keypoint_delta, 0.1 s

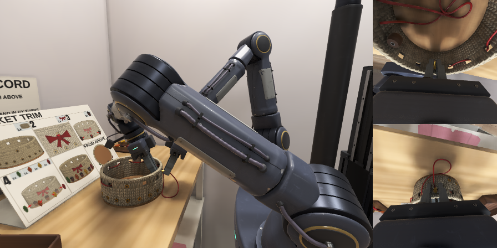R -60 274 582, -42 91 -1, 3 0 -100, 17. L -106 276 581, 42 91 2, -3 0 100, 7. Base. Camera 347, 0 20 98, 100 -1 0

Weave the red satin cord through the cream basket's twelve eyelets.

R507479500499500500499500500 L487500499500500493499500507 B500500500
